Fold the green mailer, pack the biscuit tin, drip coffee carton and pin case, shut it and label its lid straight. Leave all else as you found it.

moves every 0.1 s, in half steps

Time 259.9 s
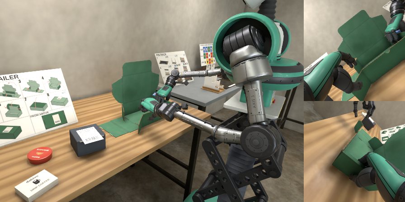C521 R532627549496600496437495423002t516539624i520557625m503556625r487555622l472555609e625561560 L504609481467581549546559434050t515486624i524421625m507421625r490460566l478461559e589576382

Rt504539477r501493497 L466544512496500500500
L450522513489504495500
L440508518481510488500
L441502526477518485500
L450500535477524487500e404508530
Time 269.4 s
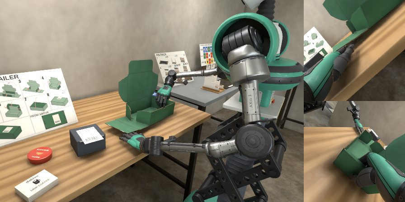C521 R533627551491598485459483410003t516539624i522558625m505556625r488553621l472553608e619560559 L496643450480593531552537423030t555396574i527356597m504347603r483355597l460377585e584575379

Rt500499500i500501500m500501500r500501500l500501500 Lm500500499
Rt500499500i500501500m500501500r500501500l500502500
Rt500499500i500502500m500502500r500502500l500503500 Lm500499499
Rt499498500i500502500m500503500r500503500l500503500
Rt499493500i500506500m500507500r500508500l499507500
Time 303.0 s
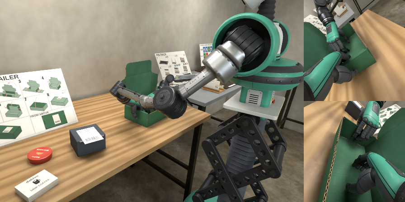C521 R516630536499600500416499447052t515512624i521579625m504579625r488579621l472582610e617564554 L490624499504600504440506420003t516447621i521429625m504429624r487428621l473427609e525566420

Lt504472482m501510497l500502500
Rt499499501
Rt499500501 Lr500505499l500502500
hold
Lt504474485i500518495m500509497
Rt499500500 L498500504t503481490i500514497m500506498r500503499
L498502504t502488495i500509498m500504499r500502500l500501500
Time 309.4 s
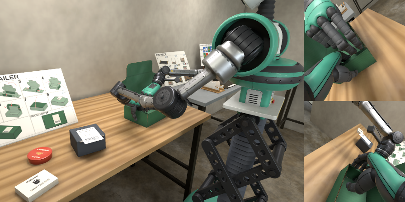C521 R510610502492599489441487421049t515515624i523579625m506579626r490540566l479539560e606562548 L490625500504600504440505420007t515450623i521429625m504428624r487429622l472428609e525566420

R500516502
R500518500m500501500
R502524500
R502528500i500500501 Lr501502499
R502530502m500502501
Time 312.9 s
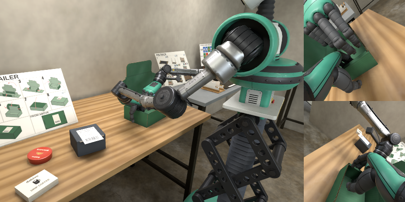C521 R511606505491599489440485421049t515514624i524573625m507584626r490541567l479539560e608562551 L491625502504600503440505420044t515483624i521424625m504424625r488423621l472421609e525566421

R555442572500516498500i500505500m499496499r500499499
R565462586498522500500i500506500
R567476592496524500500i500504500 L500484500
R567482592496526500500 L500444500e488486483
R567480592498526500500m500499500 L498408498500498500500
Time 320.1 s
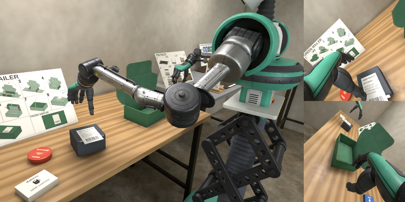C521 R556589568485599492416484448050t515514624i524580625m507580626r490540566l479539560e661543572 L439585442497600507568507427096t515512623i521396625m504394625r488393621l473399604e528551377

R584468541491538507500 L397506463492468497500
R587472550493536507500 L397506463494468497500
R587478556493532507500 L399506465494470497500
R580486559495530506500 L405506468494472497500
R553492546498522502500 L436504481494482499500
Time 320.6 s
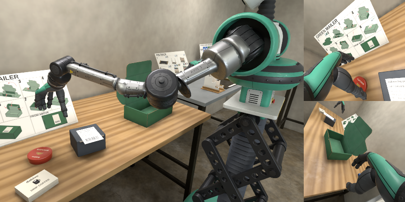C521 R575583579477597493407476472050t515514624i524580625m507580626r490540566l479539560e681509569 L417587433501600502584501446096t515512623i521396625m504394625r488393621l473399604e515546394

R524496523500510500500 L472502495496492502500
L494500501498498502500
hold
L502498500
hold
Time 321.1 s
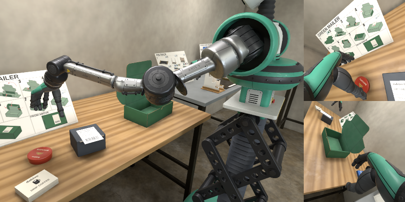C521 R578583582477597494406476476050t515514624i524580625m507580626r490540566l479539560e682504568 L413587432501600501586500449096t515512623i521396625m504394625r488393621l473399604e513544398

L500500500
R500502500
R500512500e498508502 L500512500e500514504
R500528500e494514503 L500528500e499536506
R500544500e487520505 L502548500e499556508
R500550502e485520506 L498552502e499560506
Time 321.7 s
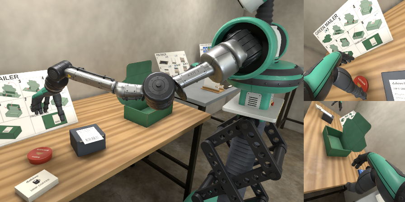C521 R579588582477597494406476476050t515514624i524580625m507580626r490540566l479539560e681507569 L413593432501600501586500449096t515512623i521396625m504394625r488393621l473399604e514551399

R498548502e483518506 L498548500e498558504
R500538500e484510502 L500536500e498556502
R500518498e486498498 Le498542500
Re494490497
hold
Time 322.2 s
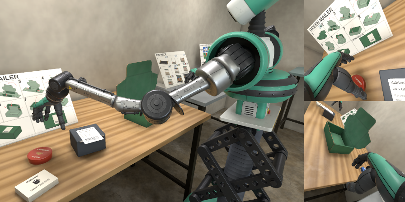C521 R578596582477597494406476476050t515514624i524580625m507580626r490540566l479539560e677509569 L413600432501600501586500449096t515512623i521396625m504394625r488393621l473399604e513562399

R502498500
hold
hold
B500505500
B500516500
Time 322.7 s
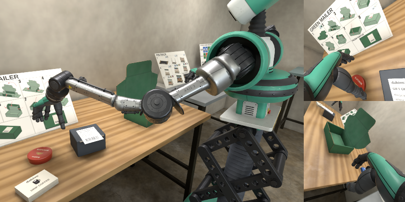C521 R578596582477597494406476476050t515514624i524580625m507580626r490540566l479539560e677509569 L413600432501600501586500449096t515512623i521396625m504394625r488393621l473399604e513562399

B500528500
B499535500
B499533500
B500522500
hold
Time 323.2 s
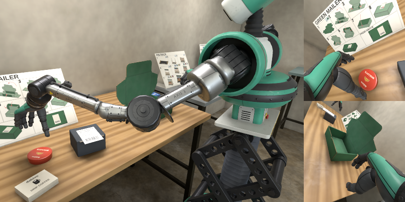C521 R569595568478597495406477476050t515514624i524580625m507580626r490540566l479539560e668509557 L403601419501600502586500449096t515512623i521396625m504394625r488393621l473399604e504562387

hold
hold
hold
hold
hold
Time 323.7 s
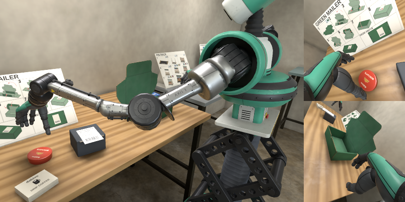C521 R570596570477597494406476476050t515514624i524580625m507580626r490540566l479539560e668509557 L404600420501600501586500449096t515512623i521396625m504394625r488393621l473399604e504562387

hold
hold
hold
hold
L499540494
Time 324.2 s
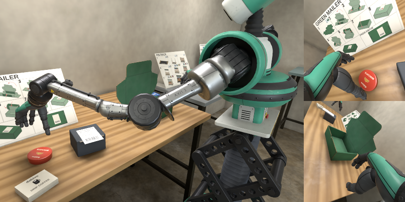C521 R570596570477597494406476476050t515514624i524580625m507580626r490540566l479539560e668509557 L404600420501600501586500449096t515512623i521396625m504394625r488393622l473399604e504562387

L497578492
L497598492
L497588494498500502500
L498572496
L500556496
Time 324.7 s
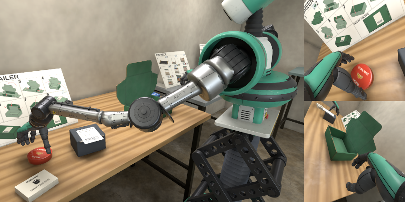C521 R570596570477597494406476476050t515514624i524580625m507580626r490540566l479539560e668509557 L404620418501600500586499448096t515512623i521396625m504394625r488393622l473399604e505566391

L500544498
L500540500
L500524502
L500510502
hold
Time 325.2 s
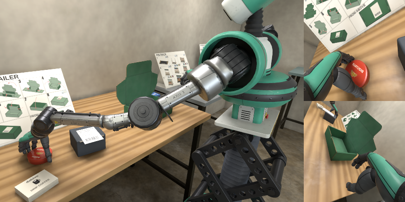C521 R570596570477597494406476476050t515514624i524580625m507580626r490540566l479539560e668509557 L404628418500600500586500448096t515512623i521396625m504394625r488393622l473399604e505566394

hold
Lt500497501i500503501m500503500r500503500l500503502
Lt500492501i500508500m500509500r500509500l500508504
Lt500489501i500511500m500512500r500512500l500511505
Lt500488500i500510499m500512500r500512500l500510504
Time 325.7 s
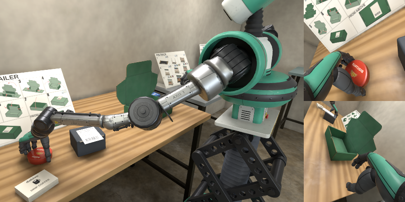C521 R570596570477597494406476476050t515514624i524580625m507580626r490540566l479539560e668509557 L404629418500600500586500448084t515503624i521406625m504404625r488403622l473408608e505566394

Lt500488500i500510500m500512500r500512500l500510502
Lt500501500i500500501m500512500r500512500l500505501
Lt500482501i499511501m500504500r500504500l500499500
Lt501463498i499519500m500507499
Lt502446492i499526498m500509499
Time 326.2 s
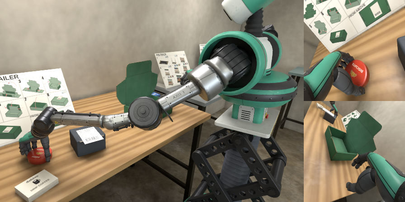C521 R570596570477597494406476476050t515514624i524580625m507580626r490540566l479539560e668509557 L404629418500600500586500448078t515500624i521407625m504407625r488412622l473411609e505566394

Lt503450492m500512499r500501500l500499500
Li499529498m501515499r500508500l500501500
hold
Li499530498
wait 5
L500496498t501453492r501507499
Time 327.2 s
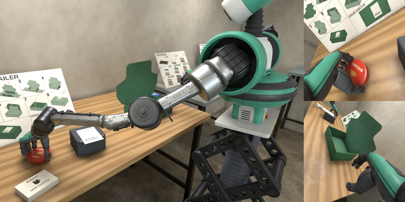C521 R570596570477597494406476476050t515514624i524580625m507580626r490540566l479539560e668509557 L404629418500600500586500448077t516498625i521407625m504407625r487413622l474415610e505566394

L500484498
L500468500
L500446500
L502430500
L502418498
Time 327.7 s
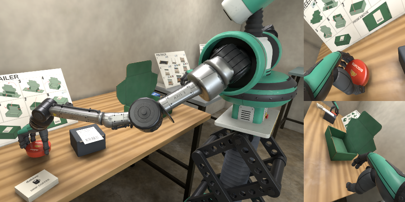C521 R570596570477597494406476476050t515514624i524580625m507580626r490540566l479539560e668509557 L404619418500600500586500448077t516498625i521407625m504407625r487413621l474415610e505566390

L502414498
L500410500
L500414500t500453492
L500444500
L500478500
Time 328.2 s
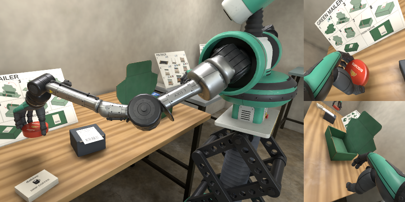C521 R570596570477597494406476476050t515514624i524580625m507580626r490540566l479539560e668509557 L404599418500600500586500449077t515498625i521407625m504407625r487413621l473415610e504561386

hold
hold
L535498526500504500500
L571496554500508500500
L591498566500508500500
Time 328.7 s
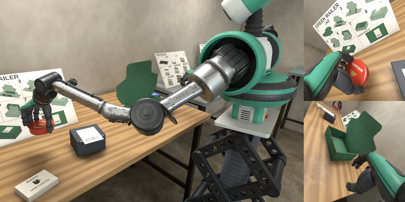C521 R569596570477597494406476476050t515514624i524580625m507580626r490540566l479539560e668509557 L410598423500600500584500446077t515498625i522407625m504407625r487413621l473415610e508565383

L591496566500508500500
L589498568500510498500
L587498568502510498500
L589498568502510498500
L589496566500508498500
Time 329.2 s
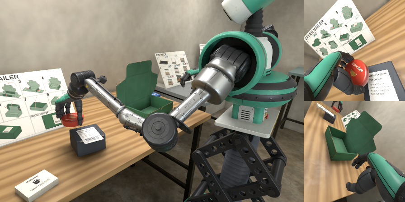C521 R569596570477597494406476476050t515514624i524580625m507580626r490540566l479539560e668509557 L432598440499600500580501440077t515498625i522407625m504407625r487413621l473415610e517572377

L589496568500508498500
L589496568500510498500
L589498568500510498500
L587496570500510498500
L583498571500508498500
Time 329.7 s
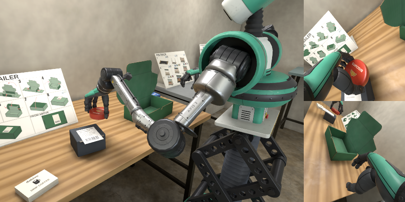C521 R570596570477597494406476476050t515514624i524580625m507580626r490540566l479539560e668509557 L455597458500600500575500434077t515498625i522407625m504407625r487413621l473415610e521577378

L578498575500508500500
L576500579502508500500
L574500582502508500500
L569502584500508498500
L565504588500508498500
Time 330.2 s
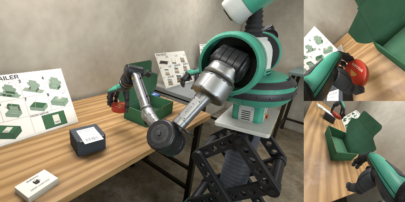C521 R570596570477597494406476476050t515514624i524580625m507580626r490540566l479539560e668509557 L475597478500600500570500429077t515498625i522407625m504407625r487413621l473414610e521582388

L563504589500508500500
L563504591502506500500
L561504591502506500500
L561506591500506500500
L561506589500506500500
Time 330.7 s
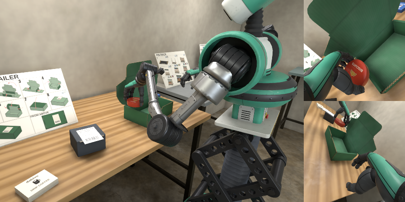C521 R570596570477597494406476476050t515514624i524580625m507580626r490540566l479539560e668509557 L490599501500600500566500425077t515498625i522407625m504407625r487413621l473414610e522586407

L559512587500506500500
L544538573502506500500
L526568555
L507594531i498530498r502508500
L494600515
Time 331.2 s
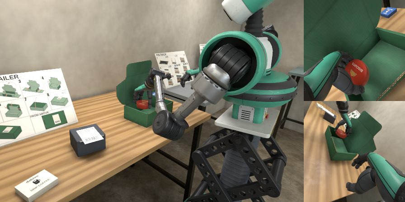C521 R570596570477597494406476476050t515514624i524580625m507580626r490540566l479539560e668509557 L500612518500600500563500422077t515498625i521407625m504407625r487413621l473414610e527588419

L492584503
L496560500
L496540500
L498530498
L500518498
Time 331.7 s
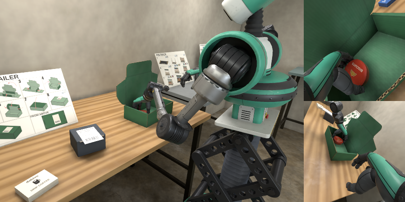C521 R570596570477597494406476476050t515514624i524580625m507580626r490540566l479539560e668509557 L499627519500600500563500422077t515498625i521407625m504407625r488413622l473413610e530590417

hold
hold
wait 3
L498496502
hold
hold
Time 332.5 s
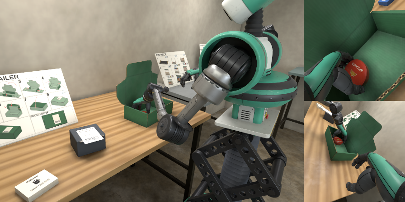C521 R570596570477597494406476476050t515514624i524580625m507580626r490540566l479539560e668509557 L499628519500600500563500423077t515498625i521407625m504407625r488413622l473413610e530591417

hold
Lt500476499i499516500m501508499r501504500l500499500
Lt500499500i500501500m500501500r500501500l500499500
Lt500501500i500499500m500499500r500499500
Lt500501500i500498500m500498500r500498500l500499500
Li500498500m500497500r500497500l500498499
Lt500501500i500497500m500497500r500497500l500497499
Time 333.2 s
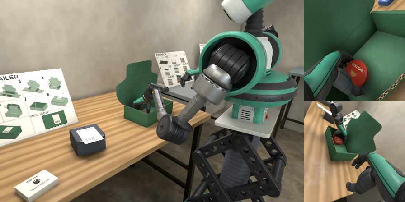C521 R570596570477597494406476476050t515514624i524580625m507580626r490540566l479539560e668509557 L499628519500600500563500423083t515502624i522404625m504405625r487411622l473412610e530591417

Lt500508500i499495501m500492500r500488500l499489496
Lt500510499i499492500l499487495
Lt500506499r500490500l499489495
Lm500498500r500494500
Li500499500
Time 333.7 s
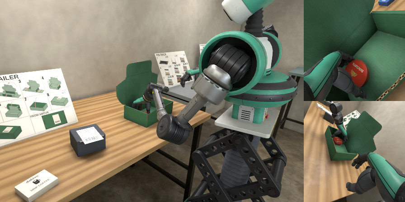C521 R570596570477597494406476476050t515514624i524580625m507580626r490540566l479539560e668509557 L499628519500600500563500423096t515510623i521397625m504397625r487398622l472399604e530591417

hold
hold
hold
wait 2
L500488498
L500464498
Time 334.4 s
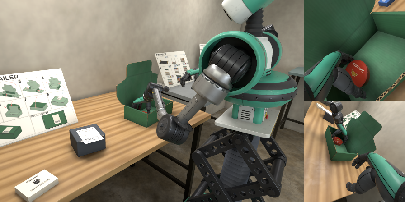C521 R570596570477597494406476476050t515514624i524580625m507580626r490540566l479539560e668509557 L499626519500600500563500423096t515510623i521396625m504396625r487396622l472398604e530590417

L502438498e481488504
L506420497
L507408489
L504400478
L491412457498498500500
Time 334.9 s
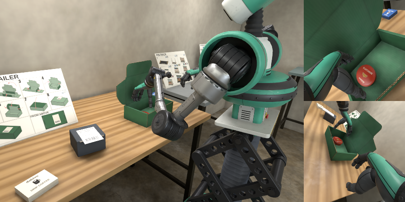C521 R570596570477597494406476476050t515514624i524580625m507580626r490540566l479539560e668509557 L500604516500600501563501423096t515510623i521396625m504396625r487396622l472398604e525587418

L469442430498496500500
L452472408498494500500
L445488397498494498500
L443490397500494500500
L443492399500494500500
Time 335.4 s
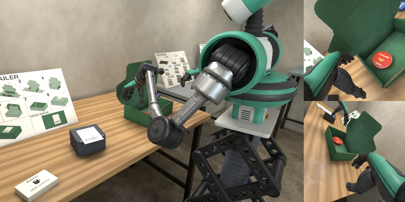C521 R570596570477597494406476476050t515514624i524580625m507580626r490540566l479539560e668509557 L487598492500600501567501426096t515510623i521396625m504396625r487396622l472398604e522586401

L443492399498494500500
L445494399498492500500
L445494399498492500500
L443494399498494500500
L442492401500494500500
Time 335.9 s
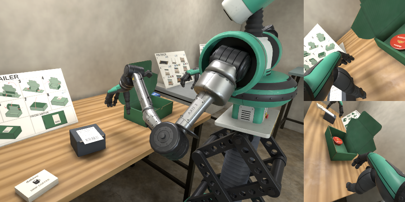C521 R570596570477597494406476476050t515514624i524580625m507580626r490540566l479539560e668509557 L474596469500600500571500430096t515510623i521396625m504396625r487396622l472398604e523580381

L442492401500492500500
L443494399500492500500
L443496399498492500500
L442498401498492500500
L440500401498492500500
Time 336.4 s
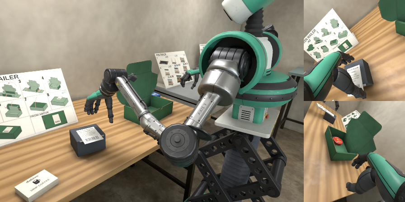C521 R570596570477597494406476476050t515514624i524580625m507580626r490540566l479539560e668509557 L457594441500600500576500435096t515510623i521396625m504396625r487396622l472398604e528574366

L440502401500492500500
L438502401500492500500
L438504403498492500500
L438506403498492500500
L438506403498490500500
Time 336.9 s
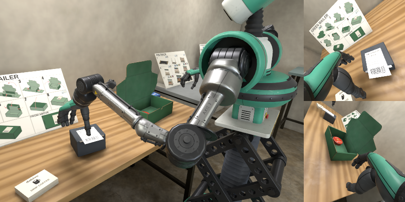C521 R570596570477597494406476476050t515514624i524580625m507580626r490540566l479539560e668509557 L442595416500600500580500440096t515510623i521396625m504396625r487396622l472398604e530571361

L438506403500490500500
L438506403500492500500
L438506403500492500500
L438512405498490502500
L441526409498492502500
